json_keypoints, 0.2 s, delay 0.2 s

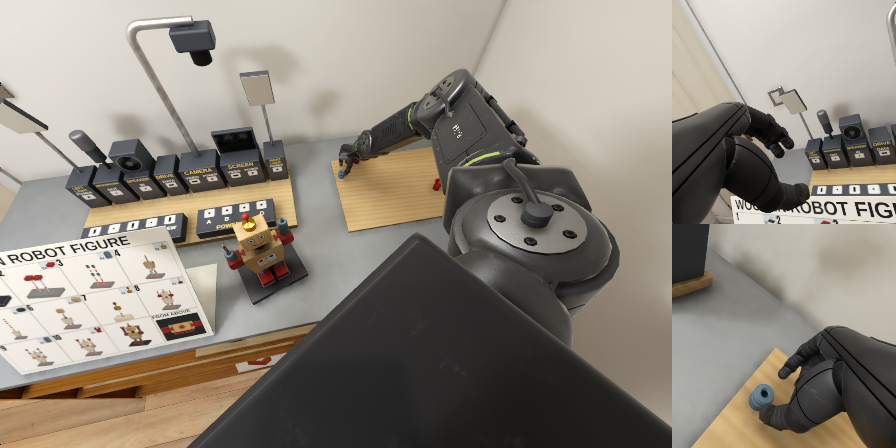R 552 -504 879, 9 19 -98, 91 -41 0, 19, tips 13 17 105, 13 61 106, 5 36 62, -8 34 56, -18 33 50. L 581 200 1214, 38 -34 -86, -92 0 -40, 35, tips 13 -15 104, 20 -63 105, 5 -63 106, -8 -33 55, -18 -33 50. Base. Head -43 57. Camera 105 -48 1530, 39 -37 -84, -68 -73 0
{"right": {"points": [540.9, -526.5, 996.7, 534.1, -495.5, 879.4, 569.3, -511.5, 879.5], "thumb": [12.7, 17.4, 104.7], "index": [12.9, 61.0, 105.6], "middle": [4.8, 36.5, 62.4], "ring": [-8.3, 33.9, 55.5], "little": [-17.8, 32.8, 49.8]}, "left": {"points": [535.8, 240.8, 1317.2, 555.7, 199.9, 1202.7, 606.4, 199.9, 1224.9], "thumb": [12.6, -14.9, 104.2], "index": [20.4, -62.8, 105.1], "middle": [5.4, -62.8, 105.5], "ring": [-8.4, -33.3, 54.8], "little": [-18.0, -32.7, 49.8]}, "base": [0.0, 0.0, 0.000], "head": [-0.753, 1.000]}

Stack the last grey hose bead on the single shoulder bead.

{"right": {"points": [542.1, -520.5, 975.7, 535.2, -489.5, 858.4, 570.6, -505.6, 858.5], "thumb": [12.8, 17.3, 104.7], "index": [12.7, 60.9, 105.6], "middle": [4.7, 36.5, 62.6], "ring": [-8.3, 33.9, 55.6], "little": [-17.5, 32.9, 49.7]}, "left": {"points": [536.0, 240.9, 1317.0, 555.7, 200.0, 1202.5, 606.7, 200.0, 1224.9], "thumb": [12.8, -14.5, 104.2], "index": [20.4, -62.7, 105.0], "middle": [5.4, -62.7, 105.5], "ring": [-8.5, -33.3, 54.9], "little": [-17.8, -32.7, 49.8]}}
